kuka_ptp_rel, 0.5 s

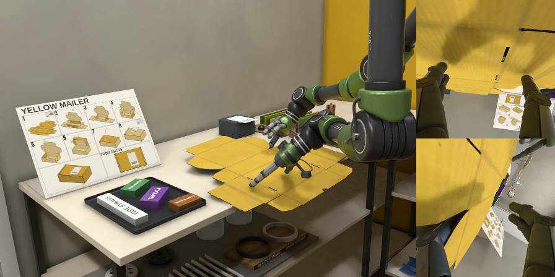R joints 7 29 44 39 -62 -131, 639 -100 859, -1 94 -35, -49 30 82, 82, tips 0 -50 146, 12 49 147, -12 49 147. L joints -39 -13 97 -53 -84 -29, 462 90 833, 68 -7 -73, 3 100 -7, 126, tips 0 75 146, 12 -74 147, -12 -74 147. Torso joints 703. Base. Camera -307 1022 1306, 72 -64 -28, -67 -74 -5

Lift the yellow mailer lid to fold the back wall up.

R: PTP_REL {A1 -0.09, A2 0.61, A3 -1.16, A4 0.07, A5 0.38, A6 -0.21}
R: GRIP(81.6)
L: PTP_REL {A1 0.54, A2 0.88, A3 -3.25, A4 -0.52, A5 1.74, A6 1.72}
